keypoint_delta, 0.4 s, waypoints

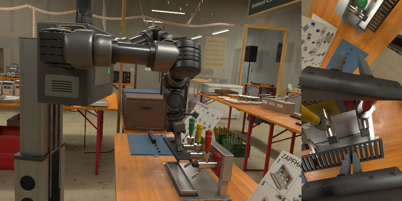R 142 345 1037, 20 98 3, 15 0 -99, 7. L 153 186 1340, 0 100 0, -89 0 -46, 35. Base. Camera 1287, 1 15 99, 100 -7 0

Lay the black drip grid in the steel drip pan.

R505580505501500493499500507 L500500500 B500500500
